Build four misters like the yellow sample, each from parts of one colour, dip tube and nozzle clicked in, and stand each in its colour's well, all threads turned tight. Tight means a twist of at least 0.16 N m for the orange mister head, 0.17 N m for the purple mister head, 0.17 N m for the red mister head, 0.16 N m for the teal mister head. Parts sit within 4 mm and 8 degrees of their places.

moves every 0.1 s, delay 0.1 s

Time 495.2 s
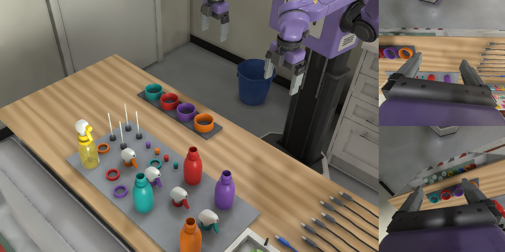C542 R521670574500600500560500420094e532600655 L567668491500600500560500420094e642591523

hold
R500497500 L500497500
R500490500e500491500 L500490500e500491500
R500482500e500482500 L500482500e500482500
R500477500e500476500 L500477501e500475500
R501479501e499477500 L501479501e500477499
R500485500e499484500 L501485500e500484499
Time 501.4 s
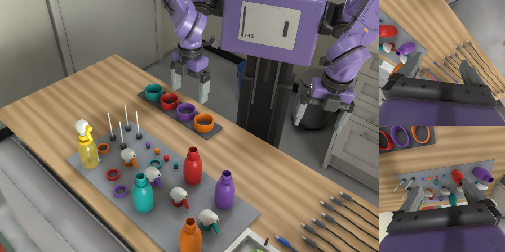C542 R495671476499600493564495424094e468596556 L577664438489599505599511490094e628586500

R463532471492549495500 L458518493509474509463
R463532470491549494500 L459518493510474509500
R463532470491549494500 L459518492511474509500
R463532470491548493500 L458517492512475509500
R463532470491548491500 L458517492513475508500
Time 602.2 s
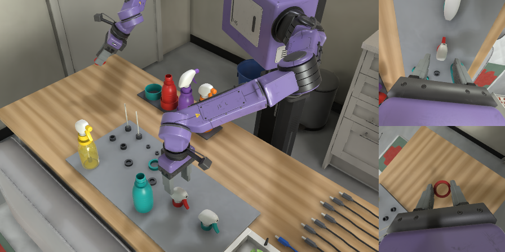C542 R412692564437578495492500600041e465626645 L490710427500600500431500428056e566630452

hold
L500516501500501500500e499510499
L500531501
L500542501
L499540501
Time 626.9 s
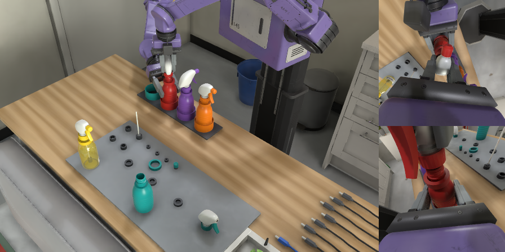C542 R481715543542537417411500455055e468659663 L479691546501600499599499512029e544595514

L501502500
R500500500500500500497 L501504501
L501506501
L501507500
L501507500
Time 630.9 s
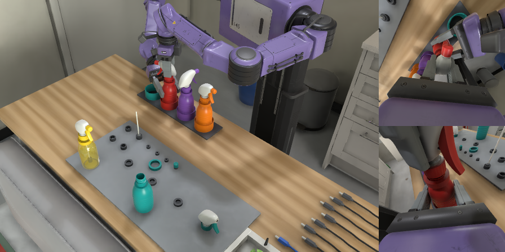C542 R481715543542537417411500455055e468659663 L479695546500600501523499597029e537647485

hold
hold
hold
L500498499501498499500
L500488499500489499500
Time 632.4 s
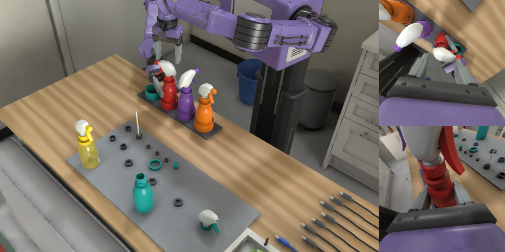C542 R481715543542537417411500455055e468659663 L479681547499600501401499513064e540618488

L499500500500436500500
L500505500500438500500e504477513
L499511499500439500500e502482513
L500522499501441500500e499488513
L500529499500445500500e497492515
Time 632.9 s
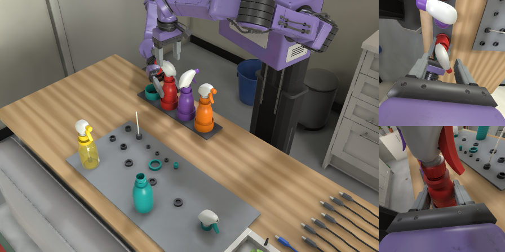C542 R481715543542537417411500455055e468659663 L479685546499600499435499424064e541608494

L500531500500455500500
L500527500500467500460
L500517500500482500460
L500508499500493500460
L500502499500499500466
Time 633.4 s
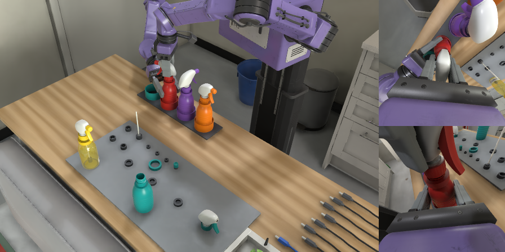C542 R481715543542537417411500455055e468659664 L479695546499600499477498403029e540607499

hold
hold
L500502500500502500500
L501502501500513500500
L501503501500527500500e498512489
L501504501500543500500
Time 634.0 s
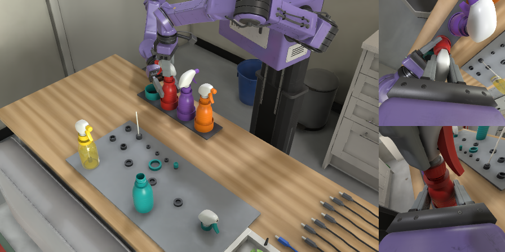C542 R481715543542537417411500455055e468659663 L479695546499600499469498405029e540607498

L501504501501555500500
L501504501501561500500e497527481
L501504501501563500500e497529482
L501504501501564500500e497530484
L501504501501564500500e498529485
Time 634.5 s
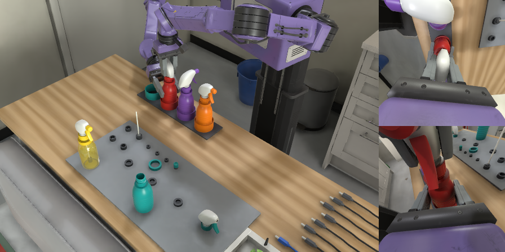C542 R481715543542537417411500455055e468659664 L479695546499600500405499470029e538619490

L501504501501564500500e498529487
L501504501501564500500e498529489
L501504500501564500500e498529491
L501504500501564500500e499528492
L500504500501564500500e499527494
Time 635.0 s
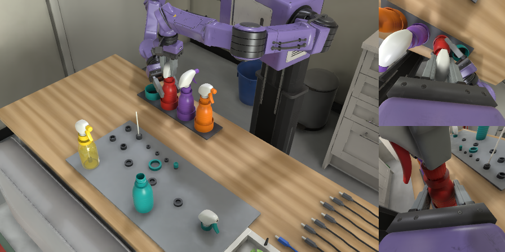C542 R481715543542537417411500455055e468659664 L479695546499600500423499563029e537630486

L500504500501564500500e500527494
L500504500501563500500e499527497
L500504500501562500500e499527498
L500504500501558499500e499524499
L500504500501551499500e501522498
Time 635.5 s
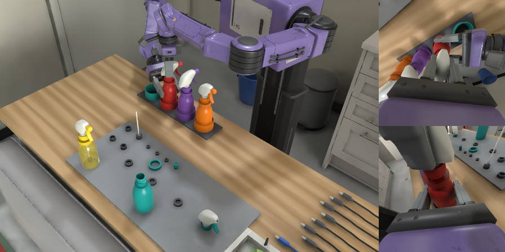C542 R481715543541537417410500456057e468659664 L479695546500600500505500600029e537640485

L501504500501542500500e499519501
L501504500501532500500
L501504500501520499500
hold
hold
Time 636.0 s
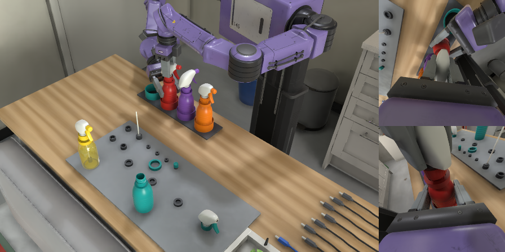C542 R481715543540538417410500456055e468659664 L479695546501600501545499589029e537644485

hold
R500500500500498500520 L501504501500503499531
hold
L500502500
hold
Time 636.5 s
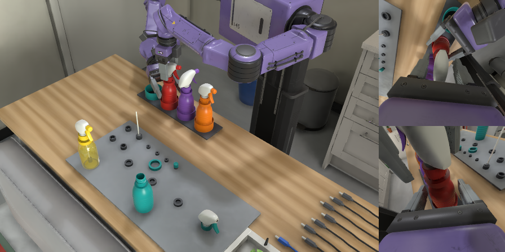C542 R480715543541537417411500455075e468659664 L479696546501600500547499588060e537645485

R500499502 L501498499
R496498510 L501491500
R491496520 L500481500
R485495530 L500467500500500501500
R483493534500501500500 L499458500500500502495e501477500
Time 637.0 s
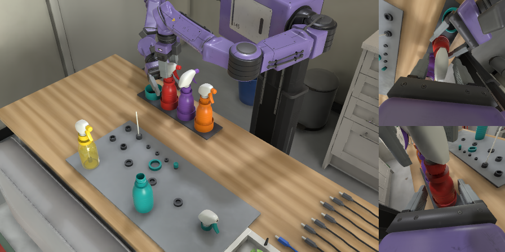C542 R478714549542538417411500455075e470656668 L479690546501600501547499588060e537641485

R484489527502502500500 L497456497502498507500
R488484517504503500476 L494461493503495511500
R484475507506505500500 L490471487503494513500
R478469500508507501500 L488482481503495512500
R468467489510510501500 L484494476503495512500e513512482
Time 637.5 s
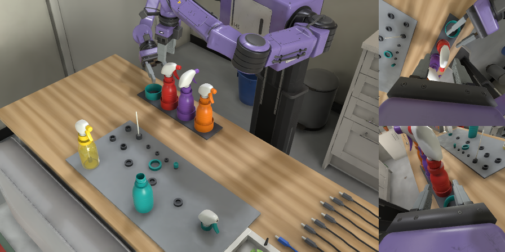C542 R470705557536543417408502461051e475649675 L476674542486599504542503591055e541635480

R461469479511511501500 L481502472504494513500e514521480
R457472468511513501500e481501478 L480506472504494513500e514523480
R456476462511513501500 L483506475504495512500e514518484
R461482464509512501500 L490505484502497508500e510513490
R468484471507510502500 L496500493e505506495
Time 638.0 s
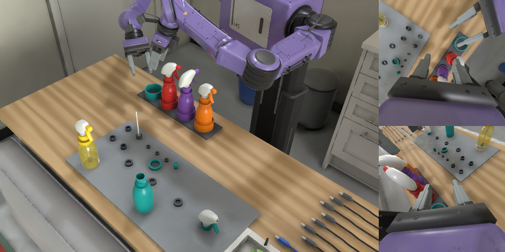C542 R451693543521557421402506479051e467649665 L469676531468594508534504594055e547643472

R481490483504507501500
hold
R498499499501501500500
L500500500
hold
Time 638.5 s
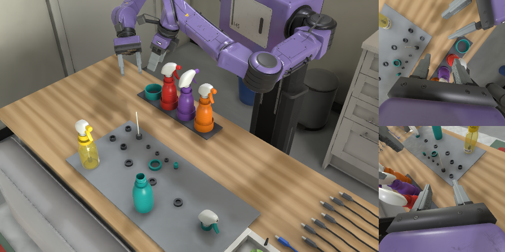C542 R446691539516561422401506485051e464649661 L468676531467594507533505594055e547643472

B500500501
B500500507
R501500500 B500500519
R501500499 L501500499 B500500534
R501500497 B500500548
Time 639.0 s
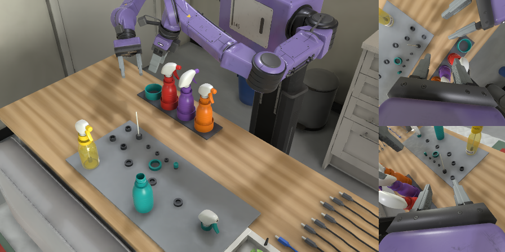C542 R449691533520561423402506480051e460649655 L471676526467594505529505596055e553643471

L502500497 B500500558
B500500566
R501499499 L501500499 B500500572
B500500575
B500500575
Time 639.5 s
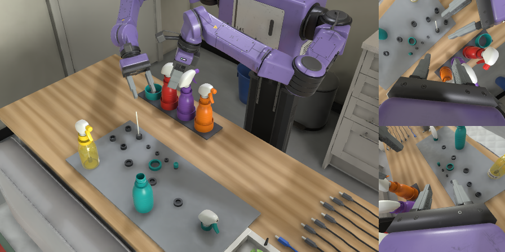C542 R466691502538561430410506456051e447649624 L489676501466594497504505600055e582643468

R501500500 B500500572
B500500567
B500500559
B500500549
B500500536
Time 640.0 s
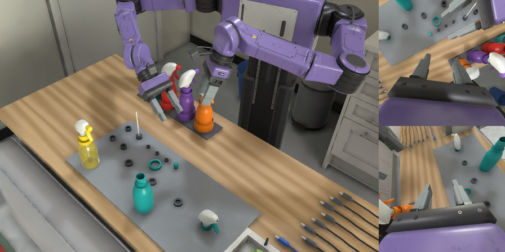C542 R489691478553561441423506436051e441649592 L512676482468594489480504598055e610643473

R499500501 L499500501 B500500523
R498500502
L498500502
hold
hold
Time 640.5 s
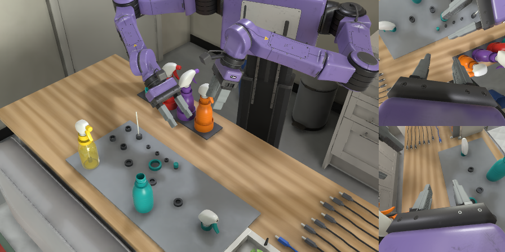C542 R492691475556561444426506433051e441649587 L515676480468594488476505597055e614643474

hold
hold
hold
hold
R495499492500503500500
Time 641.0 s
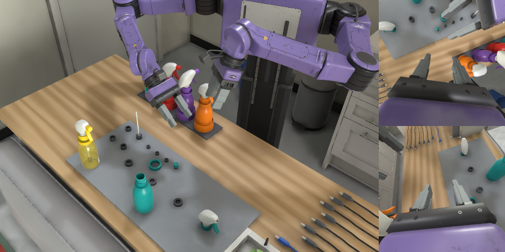C542 R492691475556561444426506433051e441649587 L515676480468594488477505597055e614643474

R490498481500506501500
R483498466500511502500
R478497455499515502500
R472496446499518502500
R469495441498520502500
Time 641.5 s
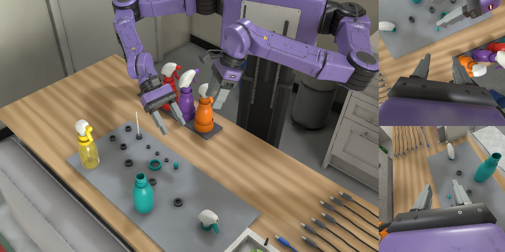C542 R485690460544562435415504447051e442649577 L515676480468594488476505597055e614643474

R468495439498521502500
R468496438497522502500
R467498439497522501500
R468500441496521501500e520505457
R474504453496517501500e518505467
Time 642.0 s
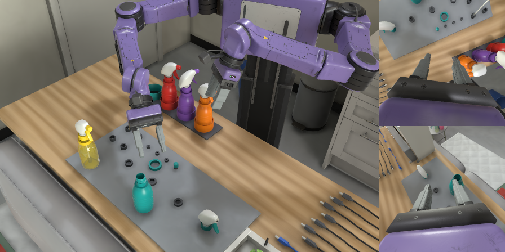C542 R470689432520560422403501477051e448648558 L515676480468594488476505597055e614643474

R482507467497512501500e515506475
R489507483498508501500
R494505492
R497503498
R500502499
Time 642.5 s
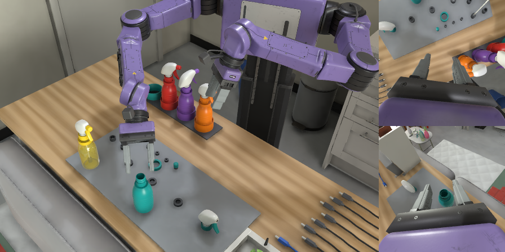C542 R465691423510558419401500488051e453650551 L515676480468594488476505597055e614643474

hold
hold
R500500500
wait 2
R500511501
R500521501500501500500
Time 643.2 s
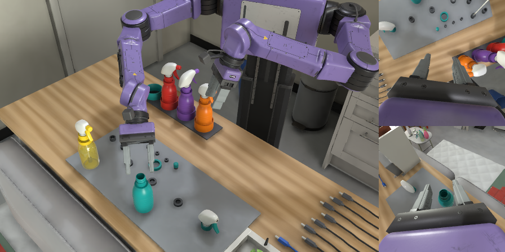C542 R465692423509558419401500488051e453650551 L515676480468594488476505597055e614643474

R500527501
R500524501
R499516500499500500500
R500508501499500500471
hold
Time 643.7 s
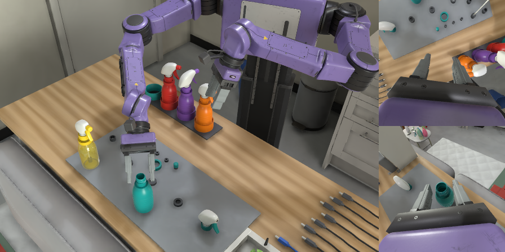C542 R465702423509557418401500489034e454654550 L515676480468594488476505597055e614643474

hold
R500500500
R500498500 L499501500
R500490501501499500500 L495504498500500501500
R500479503 L489509496499499502500
R500468511501496500500 L480516493499498504500
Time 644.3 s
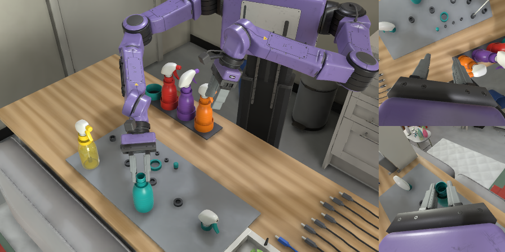C542 R465700424509557419401500489026e453653551 L514677480468594488476504597055e613644475

R501462523501493501500 L473522492499498506500
R501459540502490501500 L467527490498498507500e482524507
R500461555502488501500 L464530489498497508500
R500465566503487500500 L463531488498497508500
R500470571503487500500 L463530488498497508500
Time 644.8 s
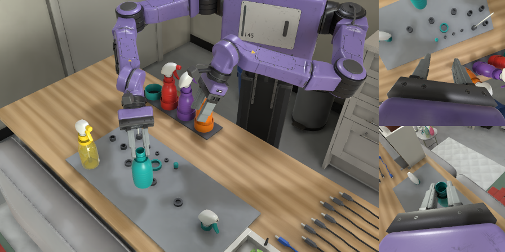C542 R465685436517559421402499479026e446646563 L503686476461591485473504596055e606652477

R501473574503486500500 L463530488498497508500e479521513
R501475575502486500500 L463530487498497509500
R501475575502486500500 L463531487498497509500
R500476576502486500500 L463532488498497509500
R500476576502485500500 L464532488498497509500e476516519
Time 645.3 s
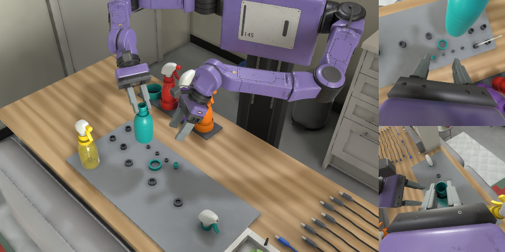C542 R465672469531562428409499460026e440642592 L486701470451585481468503595055e596660483

R500475576501485500500 L466533488498497509500e476515520
R501475576501486500500 L471531490499498508500e478514520
R501475576501486499500 L477528492499498507500e482511518
R501475576501486499500e527500553 L485520495499499505500
R500475576500485499500e528501549 L492513497499499504500
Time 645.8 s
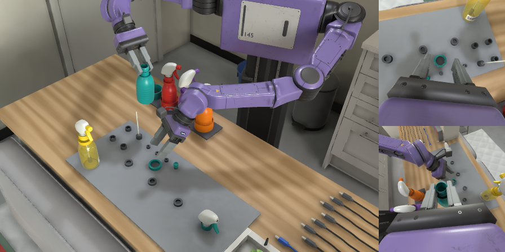C542 R464660507547563438420500440026e449641626 L470716465442578478464500593055e584667493

R500476576500485499500e530502545 L497506499
R500479576500486499500e531503541 L500503499
R500487575500486498500e534502538
R500499572500486498500e536501535
R500517561500487498500e533500530
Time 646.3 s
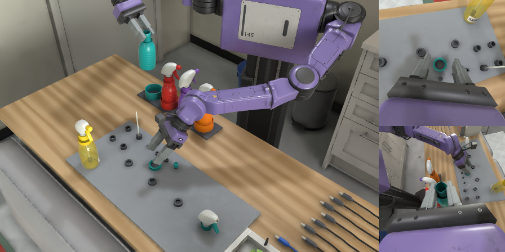C542 R464651541559562448434500425026e465642645 L469719464440577477464500593055e584668494

R500534548500488499500e528498523 L500500500
R500551533499488499500e518497514
R500562521499488498500e507497506
R501566512499488498500e497498499
R501563506500490499500e489499493
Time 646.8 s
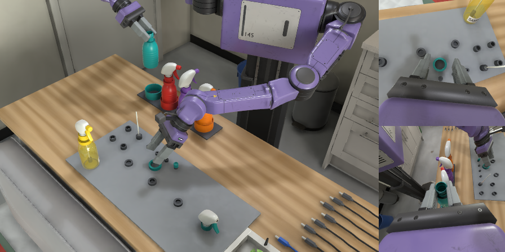C542 R464671559570559459450500414026e472642651 L469719465440577477463500593055e584667494

R501550503500492500500e487498490
R501536501500494500500
R501522501
R501511500500498500500
R500505500
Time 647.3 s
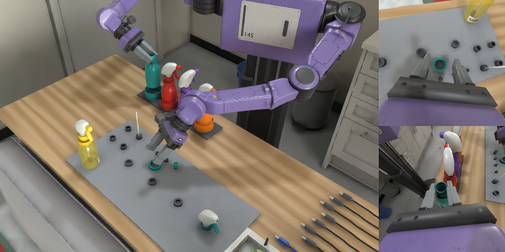C542 R465689560575557467459500409026e468642648 L469719464440577477464500593055e584667494

R500501500
hold
hold
hold
R500505500
R500511501 L500502500
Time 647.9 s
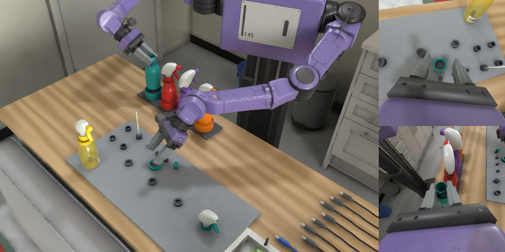C542 R465691560575557467460500408026e468642647 L469719465440577477464500593055e584667494

R500518501500500499500 L500511500
R500523501 L500521500
R500523500 L500526500
R500521500 L500524500
R500514500 L501515500
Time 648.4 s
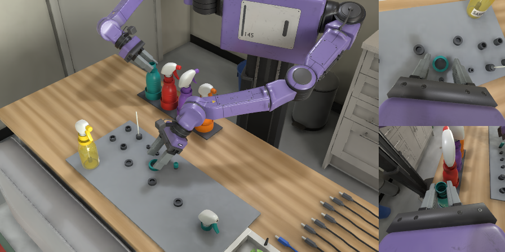C542 R465700560576556467460500408026e466643646 L469727465440577477464500593055e582669496

R500508500500500501526 L501507500500500500483
hold
hold
hold
R500498500 L500499500
R500489501 L500493500
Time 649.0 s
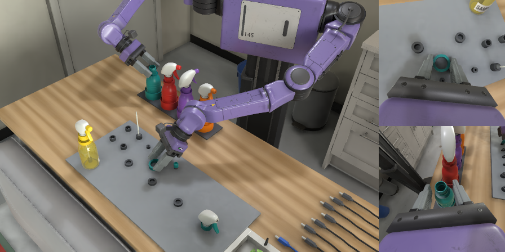C542 R464702560575557467460500408052e465643645 L469729465440577477464500593042e582670497

R500477500e504495504 L501486500500499500500e503499496
R501460498501501501500e507494507 L503483500500497500500
R502448495503502503500 L508483499501495499500
R504445487504503505500 L517480499502491498500
R507449476504503506500 L526474500502486497500
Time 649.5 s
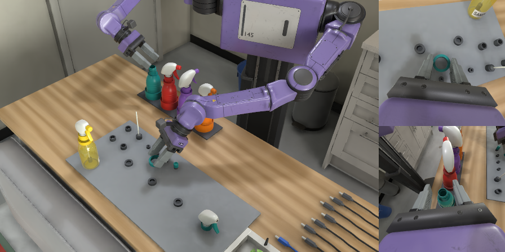C542 R464687560573560467458501409052e468642648 L471723465442577475460499591042e585668493

R510463464504502506500e482501484 L533471500502483496500e524495480
R512480454504502506482e473501475 L537470501503481496500e524496482
R514500445504503506500e467501466 L539470500503480497500e523496484
R516514438503504506500e464501458 L540470500502480497500e522493485
R517524434504504507500 L541471500501480497500e520492487
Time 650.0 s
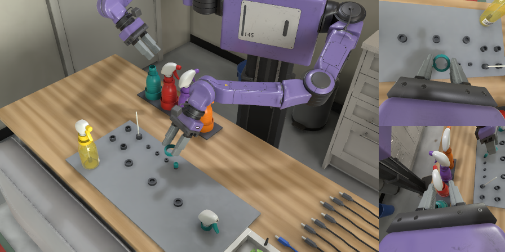C542 R469676541565569469455503411034e456642636 L486709465454581463436498577042e597666485

R517530433504505507500 L541471501501480497500e517492489
R517533432504505508500 L542470501501479498500e516491490
R517534432503505508500 L542471501500479498500e515491491
R517534433503505509500 L542471501499479498500
R517534433503505509500 L541471501499480499500
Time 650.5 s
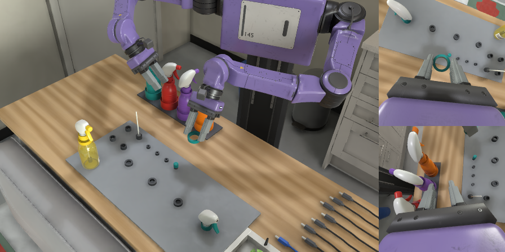C542 R477690511555578470449504414034e442642607 L505696465469582452415500553042e605662480

R517534433504506508500 L540471501499480499500e512485492
R517534433504506508500 L539473501498481499500
R517535433503505509500 L533477501498484499500
R516535435503505509500 L526482501498487500500
R514536441503505508500 L516489500499492500500
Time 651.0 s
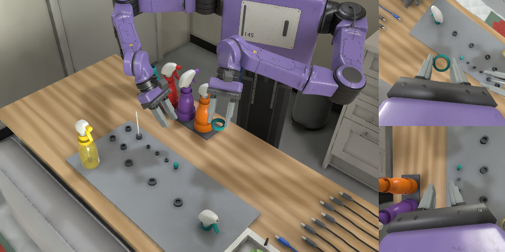C542 R484705480543586473442503418034e443645573 L522684466484580443404501528042e611655476

R512534450502505507500 L508495500
R508529465501503506500
R504520480500502504500
R501512491
R500507497500501501500
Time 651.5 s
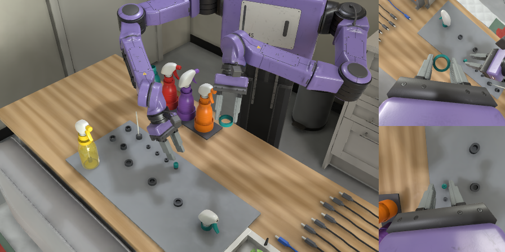C542 R488718463534590474438500422034e449648556 L525682466487580441403501523042e611653476

hold
hold
hold
hold
hold
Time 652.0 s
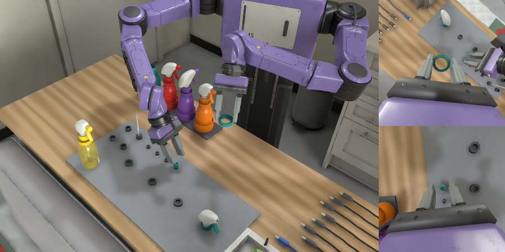C542 R488719462533590473438500422034e450649555 L525682466487580441403501523042e611653476

R500510500
R500519500500500501500
R500525500
R500522500
R500514501
R500506501500500500466
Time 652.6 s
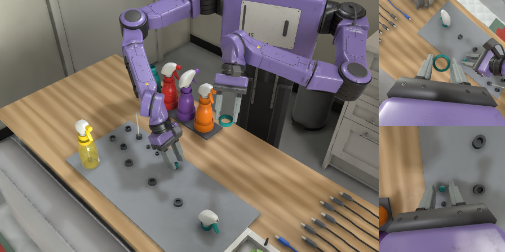C542 R488727462533591474438500422034e451652554 L525682466487580441403501523042e611653476

hold
hold
hold
R500499500
R501490500
R502477500499499499500
